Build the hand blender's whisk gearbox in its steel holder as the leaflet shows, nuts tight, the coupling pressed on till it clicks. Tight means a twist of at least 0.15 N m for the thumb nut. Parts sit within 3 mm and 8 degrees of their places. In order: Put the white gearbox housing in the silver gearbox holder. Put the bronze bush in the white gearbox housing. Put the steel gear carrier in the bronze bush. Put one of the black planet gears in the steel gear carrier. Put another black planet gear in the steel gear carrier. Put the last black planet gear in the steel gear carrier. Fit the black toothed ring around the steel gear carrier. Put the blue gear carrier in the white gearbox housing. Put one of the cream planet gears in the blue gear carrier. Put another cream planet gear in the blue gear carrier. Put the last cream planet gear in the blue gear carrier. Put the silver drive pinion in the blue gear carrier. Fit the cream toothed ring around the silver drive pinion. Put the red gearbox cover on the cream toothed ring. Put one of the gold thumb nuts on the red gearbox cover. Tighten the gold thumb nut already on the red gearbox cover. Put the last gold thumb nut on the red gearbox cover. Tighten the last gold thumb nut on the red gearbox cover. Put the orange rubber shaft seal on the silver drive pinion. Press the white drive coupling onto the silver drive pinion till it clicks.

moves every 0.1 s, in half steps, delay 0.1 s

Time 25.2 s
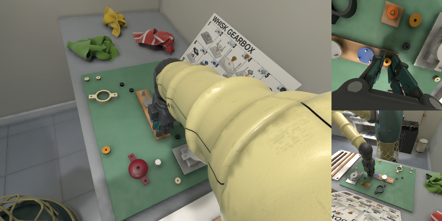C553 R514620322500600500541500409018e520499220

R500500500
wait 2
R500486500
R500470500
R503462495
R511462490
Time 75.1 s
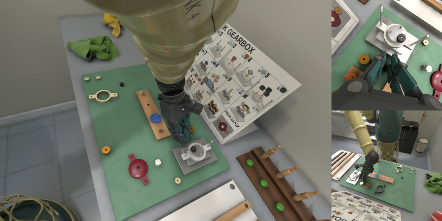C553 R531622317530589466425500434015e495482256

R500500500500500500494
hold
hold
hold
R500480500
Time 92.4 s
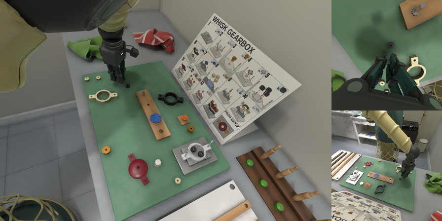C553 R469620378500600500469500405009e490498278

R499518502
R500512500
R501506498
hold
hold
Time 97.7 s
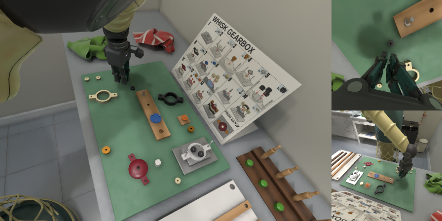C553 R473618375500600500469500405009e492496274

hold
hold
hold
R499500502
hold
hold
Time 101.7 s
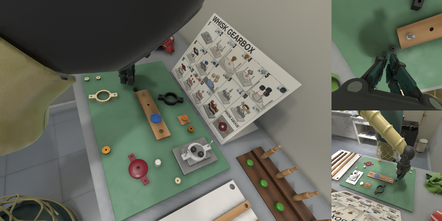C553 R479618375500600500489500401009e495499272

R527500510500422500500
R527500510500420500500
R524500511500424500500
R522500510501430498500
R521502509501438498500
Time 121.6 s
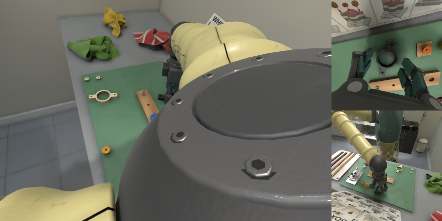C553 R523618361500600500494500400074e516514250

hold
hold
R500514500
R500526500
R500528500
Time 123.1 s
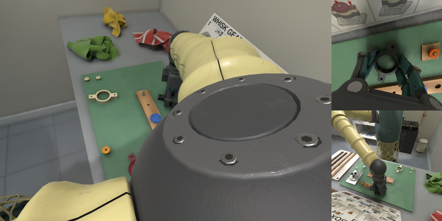C553 R524625361500600500494500400058e516517252

hold
hold
hold
hold
R500482500
R499466497
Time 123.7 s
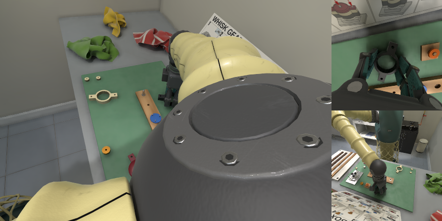C553 R524624361500600500494500400056e516517252

R505456482500496500500
R511456462500492500500
R518462440500486500500e519480434
R523468424500480500500e524484420
R527468415500478500500e524484413
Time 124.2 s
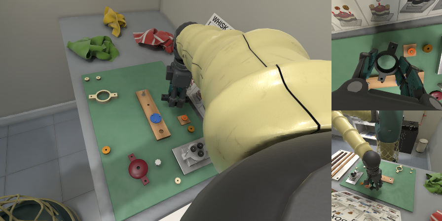C553 R527613351500600501502501400056e519511241

R526468412497478501500e519484412
R526470412497478501500
R527468415497478501500
R527468410499480502500
R527470410500480500500
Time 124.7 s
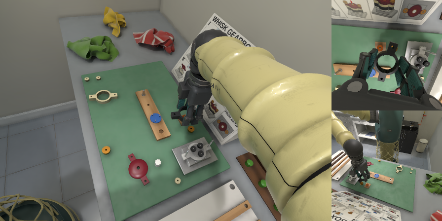C553 R535605327500600500523500403056e524507216

R526478417498480499500
R523486424497480501500
R520494437497484501500
R517500449498488499500
R512506467498492499500
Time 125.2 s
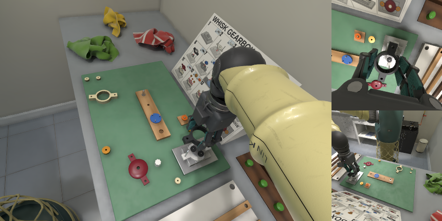C553 R541601306500600500540500408056e526507193

R504508483499496502500
R501506496
hold
hold
hold
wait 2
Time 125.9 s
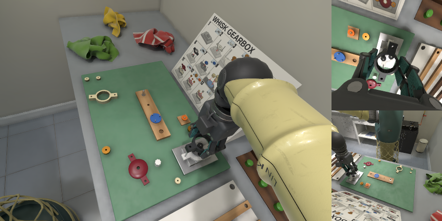C553 R543602303500600500542500409056e526509189

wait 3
R499502502
R500506500
R500508500
R500506500501498498500
R500504500
R500502500500500500500
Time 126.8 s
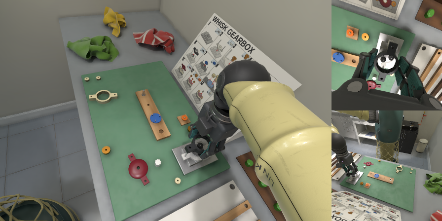C553 R543604303500600500543500410056e526509189

R500502500
hold
hold
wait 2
R497506501
R498510499
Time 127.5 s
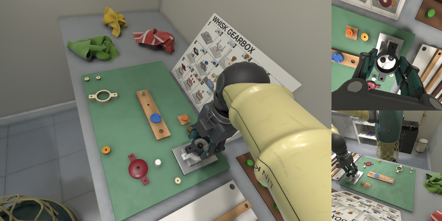C553 R543604303500600500543500410056e526509189

R500510500
R500506500
R499504502
hold
hold
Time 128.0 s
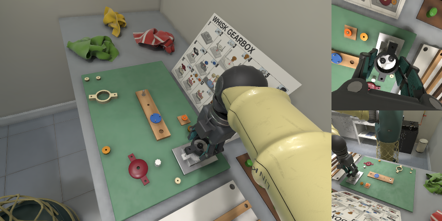C553 R543606303500600500543500410056e526510190

R498498499
hold
hold
hold
R499510502
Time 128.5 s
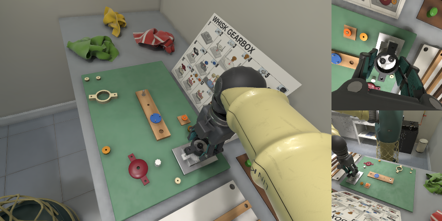C553 R543607303500600500543500410056e526510190

R497522501
R500520500
R500512500
R498508499
R497506501
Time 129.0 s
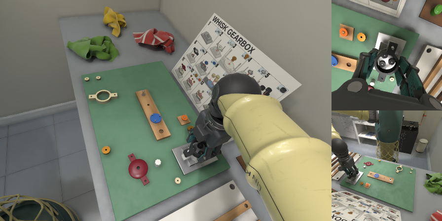C553 R543611303500600500543500410056e527512190

hold
hold
hold
hold
hold
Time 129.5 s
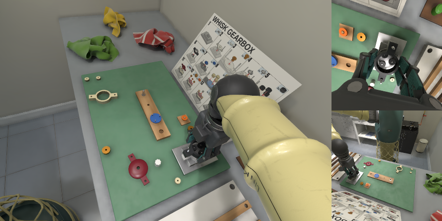C553 R543612303500600500543500410056e527512191

R500508500
R500516500
R499522497
R499524497
R501522498497500501504
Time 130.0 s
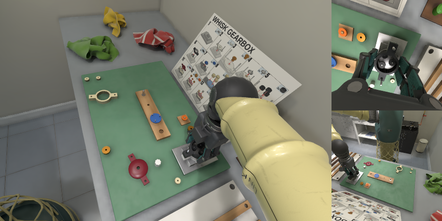C553 R543613303500600502543501410056e527512191

hold
hold
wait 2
R498512499
R498504499
R498502499
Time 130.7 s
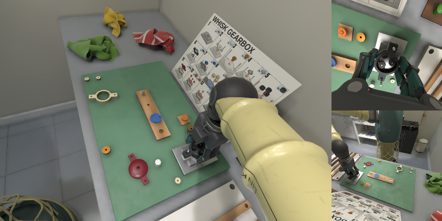C553 R543613303500600501543501410056e527513191

R499502497
R502502497
hold
hold
R502502501
hold
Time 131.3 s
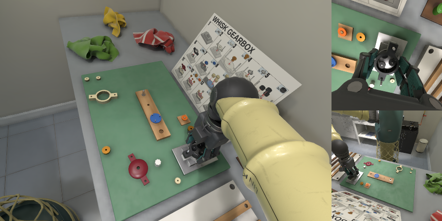C553 R543613303500600501543501410056e527512190

R499504502
hold
R498504499
R497504501
Re502506501
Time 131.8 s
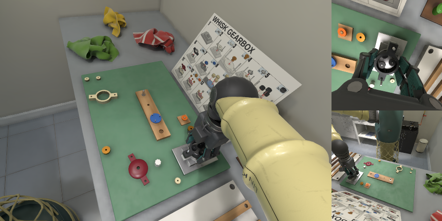C553 R543613303500600501543501410056e527512191

hold
R498504499
hold
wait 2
R497504498498498499500
R498504496
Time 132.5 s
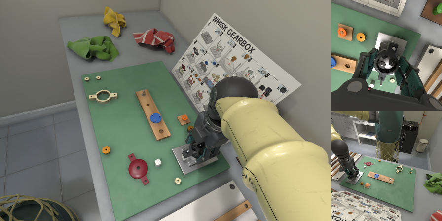C553 R543613303500600501543501410056e527513190

R501504496499500502500
R501504496499502502500
R501504498498502499500
hold
R503504499498500499500
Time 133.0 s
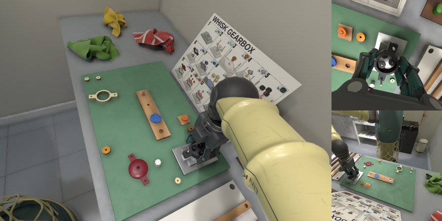C553 R543613303500600501542501409056e527513190

R503504499498498499500
R502504501
R502504501498498499500
hold
R502504501
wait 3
R499504502
R499504502500502500500
R498504503
R496504502498502499500
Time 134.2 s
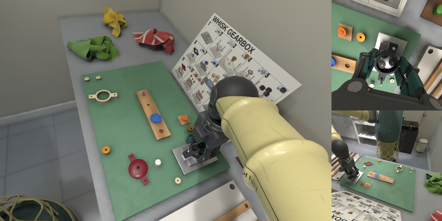C553 R543613303500600501543500410056e527513191

hold
R496504499
R497504498500498500500
R497504498500496500500
hold
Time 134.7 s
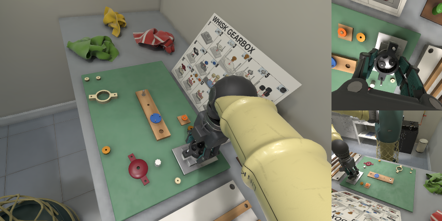C553 R543613303500600500543500410056e527513191

R498504496
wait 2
R498500499
R498498499
R498494499
R499492502
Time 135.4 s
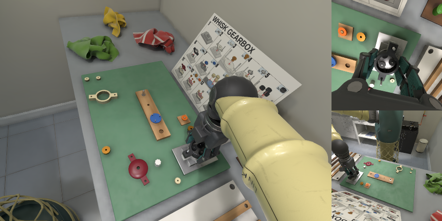C553 R543612303500600501543500410056e527513190

R499494502
hold
R499498502
hold
hold
R499498502
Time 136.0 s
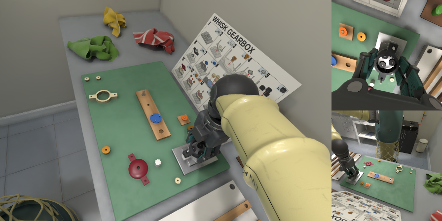C553 R543612303500600500544500410056e527512191

hold
hold
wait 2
R498498499
hold
hold
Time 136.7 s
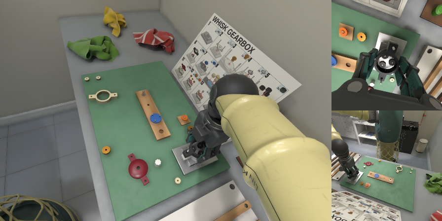C553 R543612303500600500544500410056e527512191

R500498500
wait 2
R500496500498500503500
R500496500497500508500
R499496502497500508500
R499496502497502505500
R499496502498502503500
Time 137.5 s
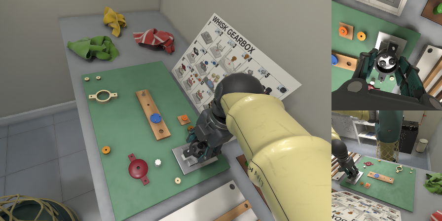C553 R543611303496600498544500410056e527513192

hold
hold
R499498502
hold
hold
hold
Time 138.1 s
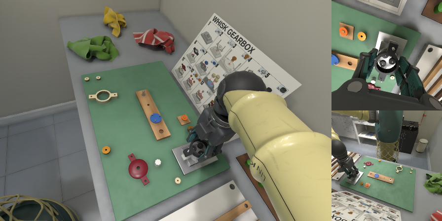C553 R543611303495600497543500410056e527513192

R499500502
R500502500
R500502500
R499502502
R500502500
R500502500
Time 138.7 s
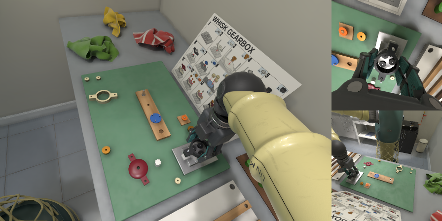C553 R543611303495600497543500410056e528513193

R500502500
hold
hold
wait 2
R500504500
R500510500
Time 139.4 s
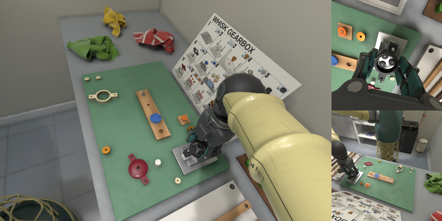C553 R543612303494600497543500410056e528513193

R500512500
R498510499
R498508499
R498508499
hold
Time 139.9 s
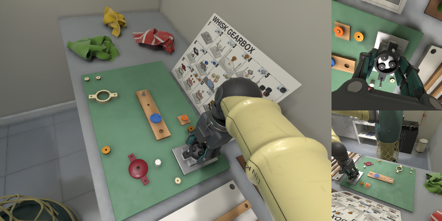C553 R543615303495600498543500410056e528514193

R500500500
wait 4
R497500501
hold
R498502499
R498502499
hold
R499500502
hold
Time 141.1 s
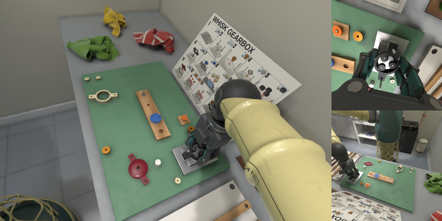C553 R543615303494600497543500410056e528515193

hold
R498500499
R497500501
hold
hold
hold
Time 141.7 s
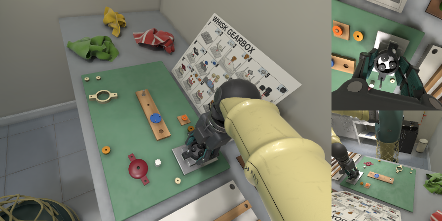C553 R543615303494600497543500410056e528515193

R500500500500500500510
hold
hold
R498498499
hold
hold
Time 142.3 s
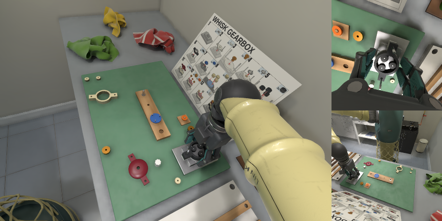C553 R543615303494600497543500410066e528515193

R500500500
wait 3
R498478499
R498458499
R497442501
R494440506500502500486
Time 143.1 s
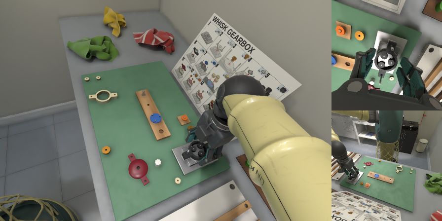C553 R543611302494600497543500410066e527513192

R476454522500510500500
R455476543501518498500
R436496561501526496500e494480553
R428508570501532496500
R425522571502532497500
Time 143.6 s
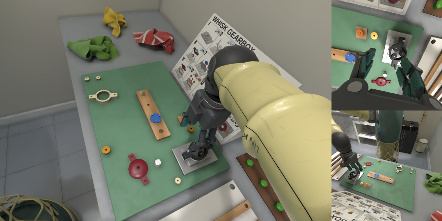C553 R534602311496600499531500405066e525506197

R426532569502532497500
R430534564502530497500
R435532560501528498500
R446526550501522498500
R458524539501516498500
